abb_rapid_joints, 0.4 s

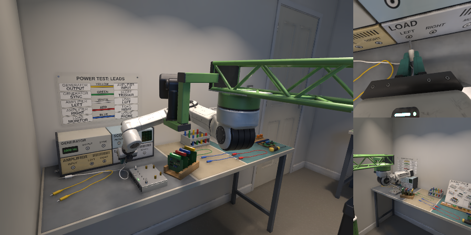R joints 16 93 -104 99 -131 75 94, 867 241 51, 65 -1 -76, -1 -100 0, 14. Torso joints 334. Base. Camera -114 539 548, 82 -53 -24, -54 -84 4
MoveAbsJ [15.9,92.8,-103.6,99.4,-131.0,75.3,94.3], vmax, fine, tool0;
g_MoveTo 13.6;
Set_torso [334.3];
Set_base [0.0,0.0,0.0];

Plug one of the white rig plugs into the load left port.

MoveAbsJ [15.8,92.6,-103.5,97.1,-130.6,74.0,92.4], vmax, fine, tool0;
g_MoveTo 0.0;
Set_base [0.1,0.1,0.0];
